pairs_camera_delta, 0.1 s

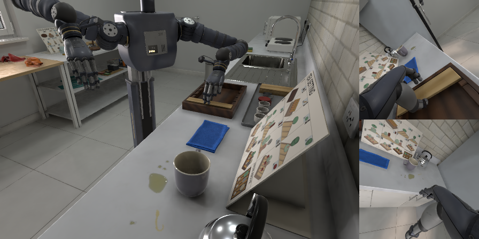R -299 -130 734, 0 88 48, 58 39 -71, 96, tips 15 -12 123, 21 106 124, 4 106 125, -13 107 122, -28 104 102. L 136 -92 1012, -7 94 33, 40 -28 87, 47, tips 15 -15 125, 24 -78 125, 6 -78 126, -10 -41 66, -22 -40 59. Base. Camera 1364, 0 -88 -48

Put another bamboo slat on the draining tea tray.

R: position x=+0 y=+0 z=+0 | L: position x=+1 y=-7 z=-1 grip=-1 thumb thumb_x=+0 thumb_y=+0 thumb_z=+0 index index_x=+0 index_y=+1 index_z=+0 middle middle_x=+0 middle_y=-1 middle_z=+0 ring ring_x=+0 ring_y=+0 ring_z=-1 little little_x=+0 little_y=+0 little_z=+0 | base forward=+0 left=+0 turn_left=+0.0
